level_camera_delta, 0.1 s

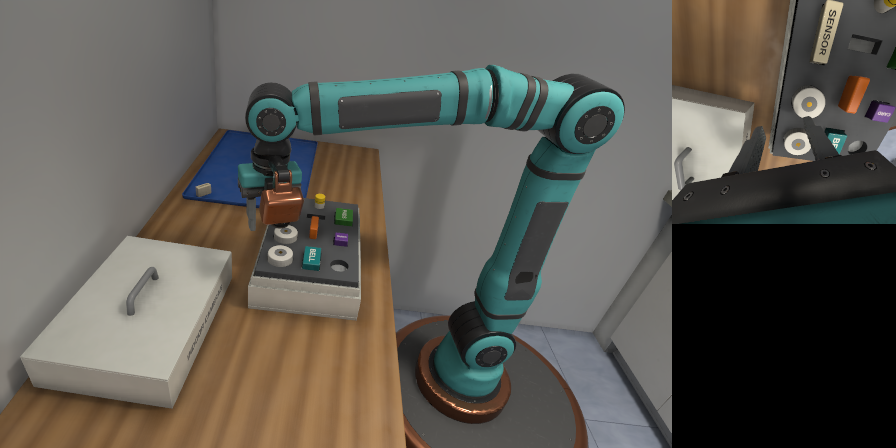R -79 476 697, 0 100 0, 94 0 35, 54. Base. Camera 1442, 7 55 83, 99 -12 0

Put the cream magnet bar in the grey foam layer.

R461496557500490500500 B500500500
